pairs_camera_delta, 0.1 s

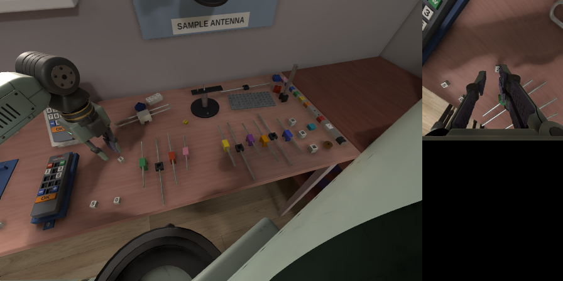R -301 30 522, 0 63 77, 49 -68 55, 24. Base. Camera 495, 0 -63 -78

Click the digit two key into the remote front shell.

position x=+9 y=+0 z=+14 rotation rx=+0.5 ry=+1.9 rz=+2.3 | base forward=+0 left=+0 turn_left=+0.0
